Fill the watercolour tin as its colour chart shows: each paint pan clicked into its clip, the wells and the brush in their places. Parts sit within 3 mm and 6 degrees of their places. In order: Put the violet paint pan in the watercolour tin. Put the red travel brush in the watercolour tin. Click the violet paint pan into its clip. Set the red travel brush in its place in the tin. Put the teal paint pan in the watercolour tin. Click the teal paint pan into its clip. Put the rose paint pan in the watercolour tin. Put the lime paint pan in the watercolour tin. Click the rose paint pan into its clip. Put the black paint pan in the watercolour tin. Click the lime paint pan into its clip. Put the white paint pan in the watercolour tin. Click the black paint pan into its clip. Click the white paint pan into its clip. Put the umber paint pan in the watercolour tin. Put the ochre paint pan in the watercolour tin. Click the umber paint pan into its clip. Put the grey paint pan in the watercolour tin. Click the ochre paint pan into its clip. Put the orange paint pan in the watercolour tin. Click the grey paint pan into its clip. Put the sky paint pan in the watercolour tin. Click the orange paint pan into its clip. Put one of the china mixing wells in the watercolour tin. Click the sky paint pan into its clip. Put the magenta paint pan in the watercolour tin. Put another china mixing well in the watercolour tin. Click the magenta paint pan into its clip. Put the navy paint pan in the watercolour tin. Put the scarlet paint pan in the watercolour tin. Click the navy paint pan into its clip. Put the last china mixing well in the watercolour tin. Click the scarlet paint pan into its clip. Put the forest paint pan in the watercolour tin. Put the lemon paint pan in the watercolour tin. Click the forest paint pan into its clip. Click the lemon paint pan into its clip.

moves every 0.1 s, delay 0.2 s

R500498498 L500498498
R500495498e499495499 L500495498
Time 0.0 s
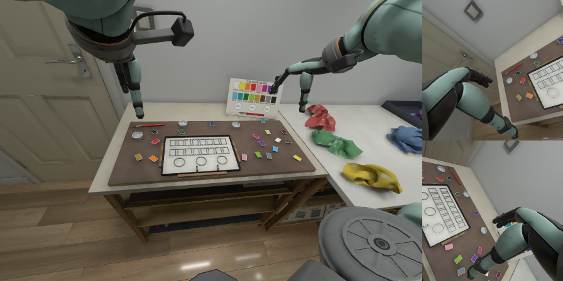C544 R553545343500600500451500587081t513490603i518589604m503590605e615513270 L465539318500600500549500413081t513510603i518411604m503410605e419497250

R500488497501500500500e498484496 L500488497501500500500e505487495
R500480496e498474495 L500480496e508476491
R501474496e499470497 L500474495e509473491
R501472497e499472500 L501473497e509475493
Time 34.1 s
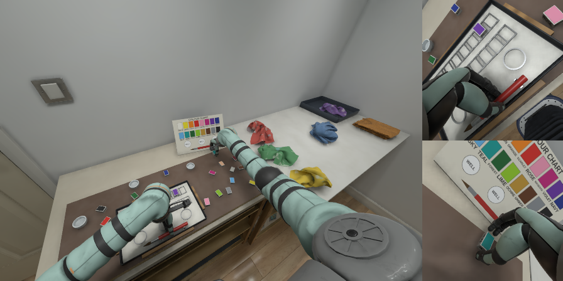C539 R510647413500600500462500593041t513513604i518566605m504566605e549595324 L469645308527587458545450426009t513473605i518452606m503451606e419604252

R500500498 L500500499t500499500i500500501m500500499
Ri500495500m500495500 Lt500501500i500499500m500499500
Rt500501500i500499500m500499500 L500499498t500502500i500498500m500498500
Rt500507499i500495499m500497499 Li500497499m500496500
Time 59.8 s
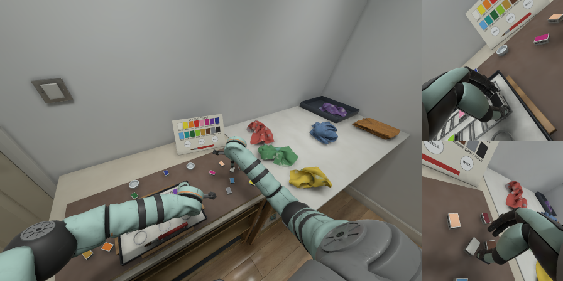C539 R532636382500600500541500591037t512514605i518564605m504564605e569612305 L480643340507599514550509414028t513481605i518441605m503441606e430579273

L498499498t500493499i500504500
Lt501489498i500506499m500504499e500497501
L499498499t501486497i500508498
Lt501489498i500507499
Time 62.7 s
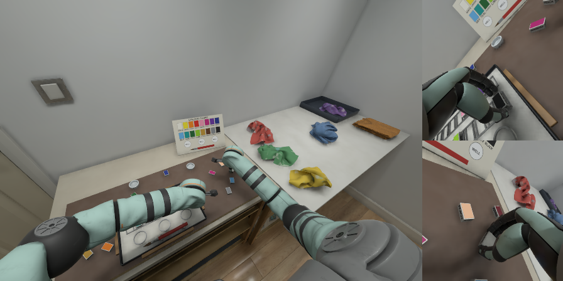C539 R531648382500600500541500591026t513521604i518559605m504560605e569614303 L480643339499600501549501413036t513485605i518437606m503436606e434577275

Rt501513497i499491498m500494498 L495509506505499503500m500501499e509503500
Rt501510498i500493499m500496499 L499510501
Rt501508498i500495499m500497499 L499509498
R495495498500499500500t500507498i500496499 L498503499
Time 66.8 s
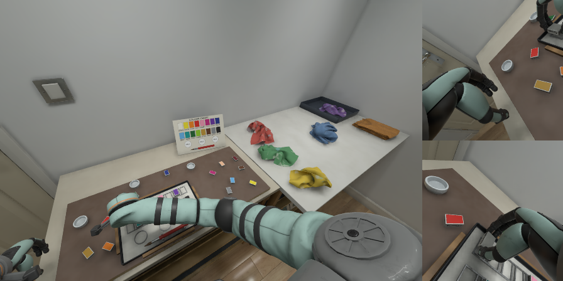C538 R424643324485599501451491587028t512519605i518559605m504559605e517607305 L391628282500600500553500415037t512486605i518436606m503436605e370548206

R503505499497500500500t501511498i499494499m500496499
R505503499t501517496i499490498m500494498
R505500499499500500500
R503500499499500495500t501514497i500491498
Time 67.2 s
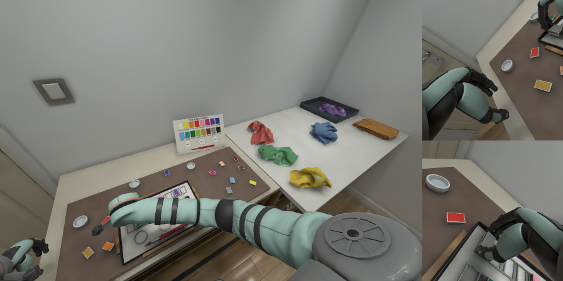C538 R424645324485599499451494587027t512520604i518559605m504559605e518608305 L391628282500600500553500415037t512486605i518436606m503436605e370547207

R501500499499500490500t501512497i500493498
R498500499499500490500t501511498i500494499m500495499
R498500500500500492500t501509498i500495499m500496499
Rt501508498
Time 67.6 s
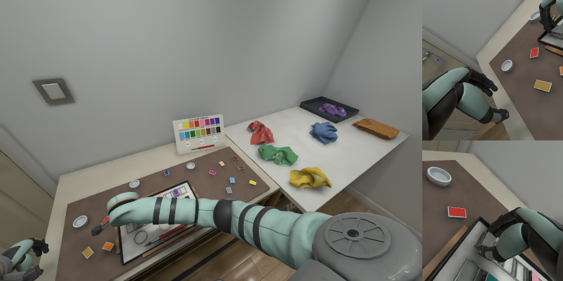C538 R425646323494600497451500587026t512520604i518559605m504559605e513606303 L391628282500600500553500415037t512486605i518436606m503436605e370548206

R501499500500500499500t501507498i500496499m500497499
Rt500507499
hold
hold
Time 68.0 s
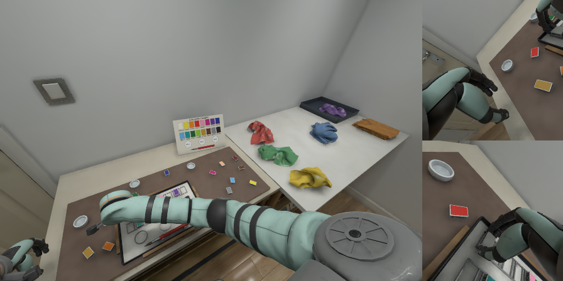C538 R425646324500600497451503587027t513520604i518559605m503559605e512605303 L391628282500600500553500415037t512486605i518436606m503436605e370547207

Rt500502500i500499500m500499500
R502499499t500499500i500501500m500501500
Rt500499500i500502500
Rt500498500i500502500m500502500
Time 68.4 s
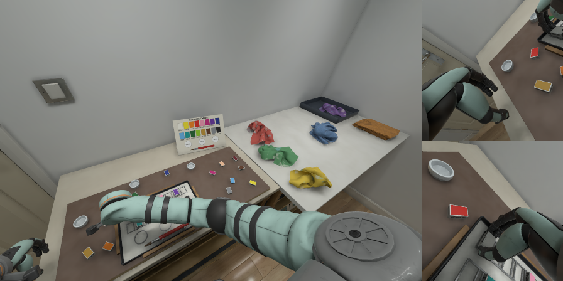C538 R425646324500600497451503587028t512519605i518560605m503560605e512605303 L391628282500600500553500415037t512486605i518436606m503436605e370548207

R501498500t500497500i500502500m500502500
R501496500i500502500m500503500
R501489499
R502484498499500499500t500498500e498496504
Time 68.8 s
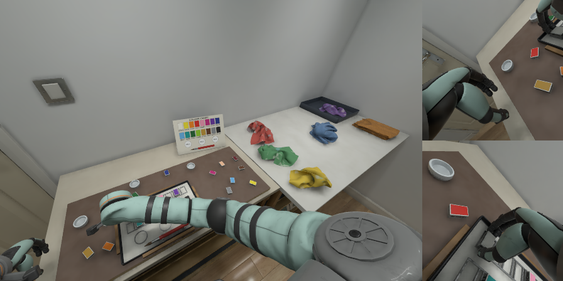C538 R425646324500600497451503587033t512517605i518562605m503562605e512605303 L391628282500600500553500415037t512486605i518436606m503436605e370547207

R506488491495499496500
R510496485492499494500
R507506488494499495500
R504512495
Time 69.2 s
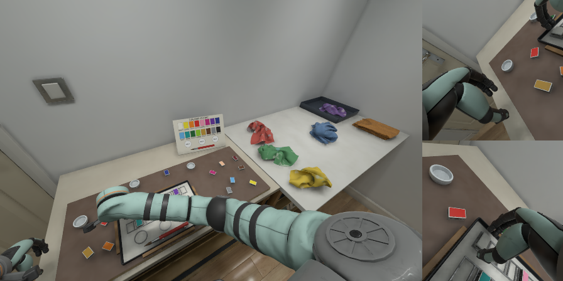C538 R426641321504600492451509586036t512515605i518563605m503564605e511605303 L391628282500600500553500415037t512486605i518436606m503436605e370547206

R502509499
R502506499
R502497499i500501501
R505488501
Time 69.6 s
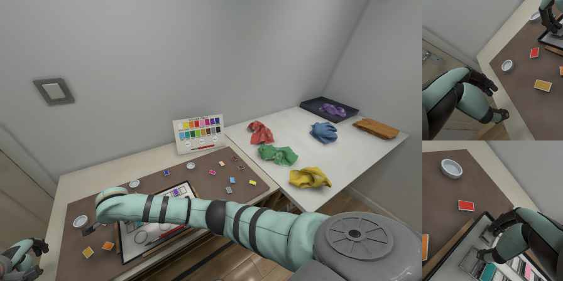C538 R427643319506599490450512586037t512515605i518564605m503564605e510605303 L391628282500600500553500415037t512486605i518436606m503436605e369548207

R516483508499495500500
R530484516500489501500e531500523 L502497499500500500500
R541488522501486501500e543499529
R546492525501485501500e549499526
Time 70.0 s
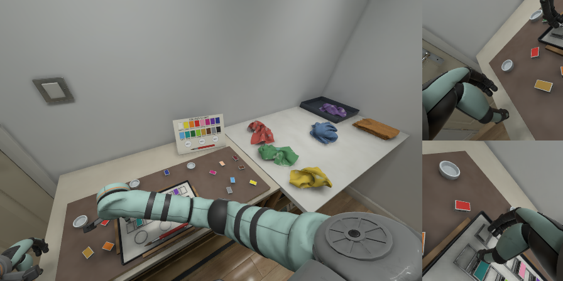C538 R432639321507599489446513583037t512515605i518565606m503564605e519606307 L392628282500600500553500415037t512486605i518436606m503436605e370547206

R547495526501485500500
R546496527501484500500
R546496527500484501500
R547496526500484501500
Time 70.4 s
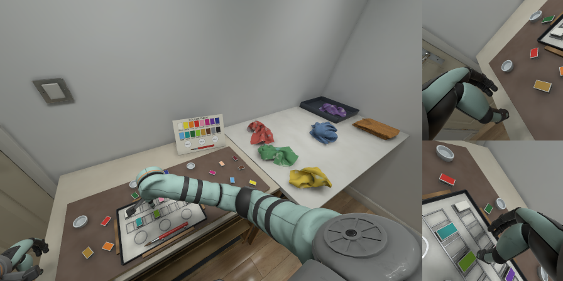C538 R454636334508599493426510566037t512515605i518565606m503564605e540606316 L391628282500600500553500415037t512486605i518436606m503436605e369547206

R548496527501484501500
R548497527501484501500
R547497526500485501500
R546498527500485501500
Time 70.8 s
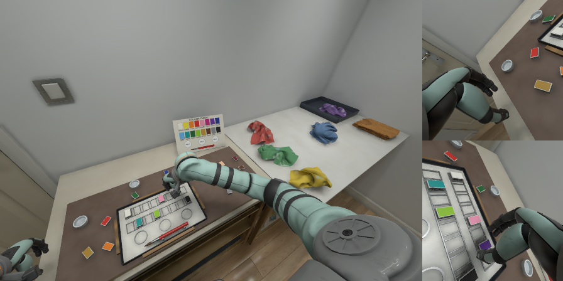C538 R472635344507600496413508549037t512515605i518565606m503564605e563600320 L391628282500600500553500415037t512486605i518436606m503436605e369547206

R546498527500484501500
R546498526500484501500e528488496
R546498526501485502500
R546499526501485502500
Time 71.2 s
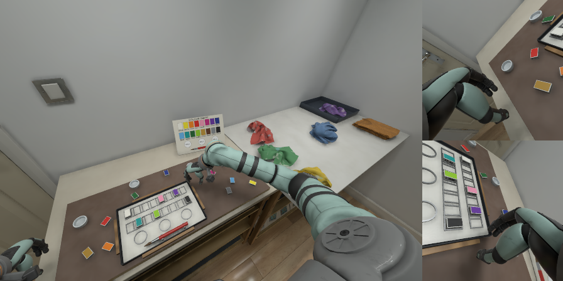C538 R492634356506600498404506527037t512515605i518565606m503564605e578594319 L391628282500600500553500415037t512486605i518436606m503436605e369547206

R547499526500484501500
R546499526500484501500
R545499526500484501500
R545499525500484501500
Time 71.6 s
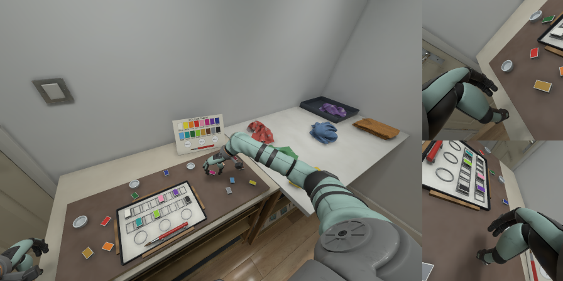C538 R512634368503600500400503503037t512515605i518565606m503564605e585589318 L391628282500600500553500415037t512486605i518436606m503436605e369547206

R546499526500485500500
R545501525500485500500
R540501523500486500500
R533502518500488500500
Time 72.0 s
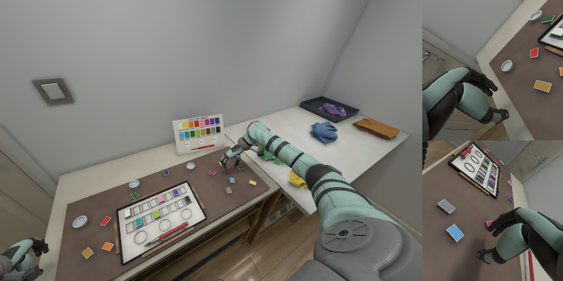C538 R533635380500600500402500479037t512515605i518565606m503564605e582585322 L391628282500600500553500415037t512486605i518436606m503436605e369547206

R518501509501493499500
R505499502
hold
R500498498500500499500
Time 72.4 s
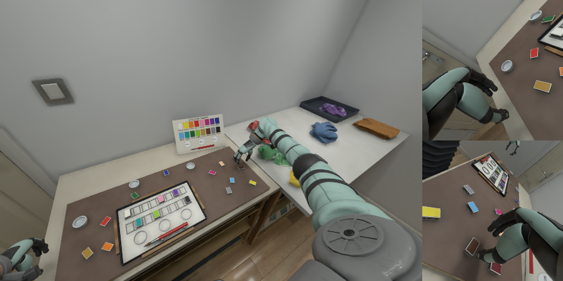C538 R544636387499600500406499466037t512515605i518565606m503564605e575582326 L391628282500600500553500415037t512486605i518436606m503436605e369547206

hold
hold
hold
hold
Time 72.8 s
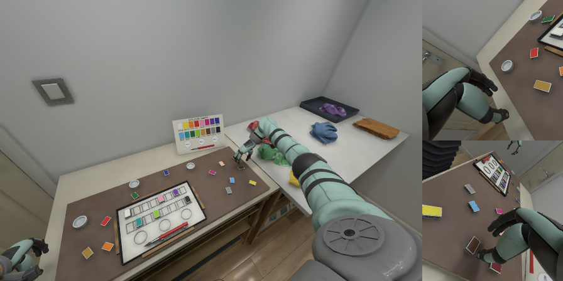C538 R544636387500600500406500466037t512515605i518565606m503564605e575582327 L391628282500600500553500415037t512486605i518436606m503436605e369547206

R499498498
R499498497
hold
hold
hold
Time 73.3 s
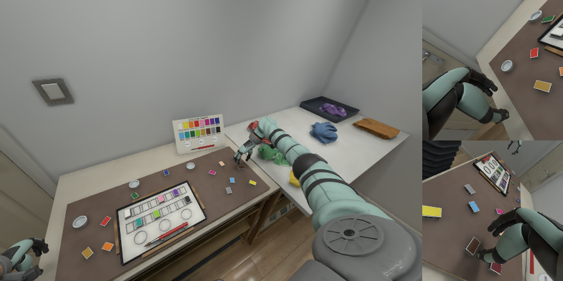C538 R544636386500600500406500466037t512515605i518565606m503564605e575582327 L391628282500600500553500415037t512486605i518436606m503436605e369547206

R500508498t501498500i500502500m500502500
R500517497
R500519497
R501516497t500499500
R500512498
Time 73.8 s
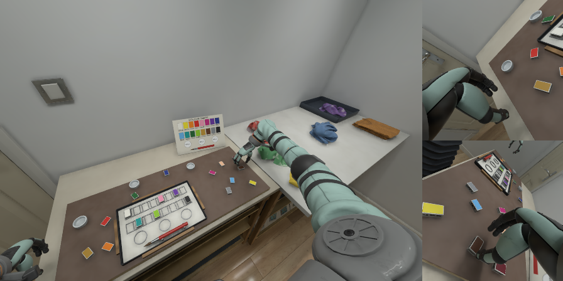C538 R544641386500600500406500466040t513513605i518566606m503566605e573584327 L391628282500600500553500415037t512486605i518436606m503436605e369547206

R500508498
R500504498
hold
hold
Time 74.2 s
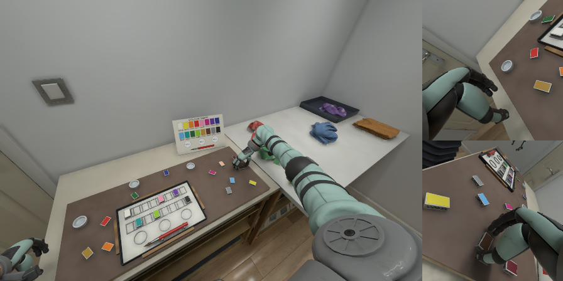C538 R544647386500600500406500466041t513513605i518566606m503566605e570585327 L391628282500600500553500415037t512486605i518436606m503436605e369547206

Rt500503500i500496500m500497500 L502499500500499500500t500502500i500498500m500497501
Rt500506500i500494500m500495500 L504499501500497500500
R500499499i500494500m500495500 L505499502500496500500m500498500
Rt500505500i500495500m500495500 L506500503500496500500
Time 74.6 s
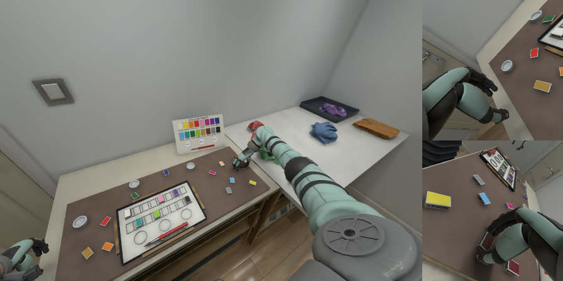C538 R544647386500600500406500466038t513514605i518565606m503565605e570585327 L392628282500600500554500416039t512487605i518435606m503435605e369548207

Rt500506499i500494499m500498500 L506501502500496500500
R499496498t501515496i499489497m500495498 L505501502500496500500
R494488494500502500500t501520494i499487496m500494498 L505500502500496500500
R486480489500506500500t501516496i499489497m500495498 L505500502500496500500
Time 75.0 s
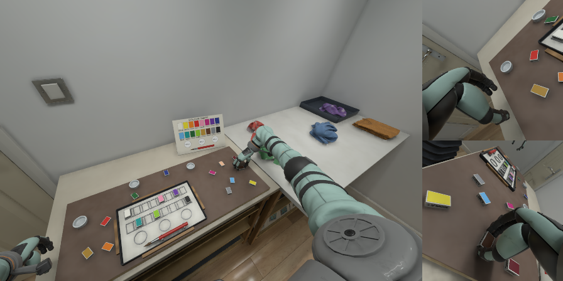C538 R544647386500600500406500466027t513519604i518559605m503560605e570585327 L394629284500600500560500420041t512488605i518434606m503434605e369550211

R477480482499511501500t501514496m500495499 L506501502500496500500
R470484476498516501500t501513497i500490498 L506501502501495500500
R466487474498518502500t501512497i500491498m500496499 L506501502501495500500
R464490474498518502500t501510498i500492498m500497499 L505501503500496500500
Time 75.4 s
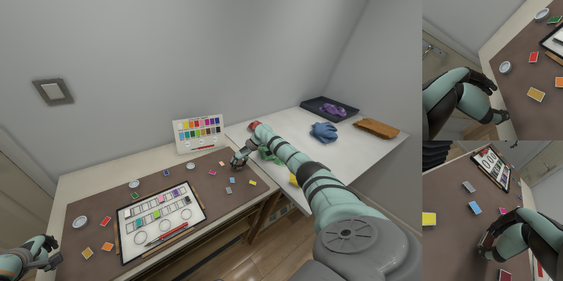C538 R534640379501600499402500481026t513520604i518558605m503559605e583588320 L397630285500600500565500424041t512488605i518434606m503434605e370552215

R464492475498518502500t501509498i500493498 L505501503500496500500
R464493475498519503500t501508499i500494499m500498500 L505501502500496500500
R464494474498519503500t501507499 L505501502500496500500
R464496474498518502500 L505501502500496500500
